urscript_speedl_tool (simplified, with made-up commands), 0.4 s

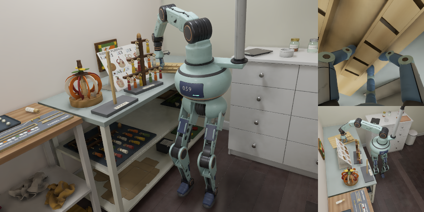R -32 498 1931, 0 100 0, -26 0 -97, 47, tips 0 -43 147, 17 17 144, -24 13 145. Base. Camera 1283, -3 40 92, 100 7 0

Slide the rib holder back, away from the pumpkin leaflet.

speedl(in_tool([0.000, 0.000, 0.000, 0.00, 0.00, 0.00]), a=5)
rq_move(138)
set_thumb([0.000, -0.073, 0.013])
set_index([0.035, 0.047, 0.009])
set_middle([-0.051, 0.041, 0.013])
set_base([0.000, 0.000, 0.000])
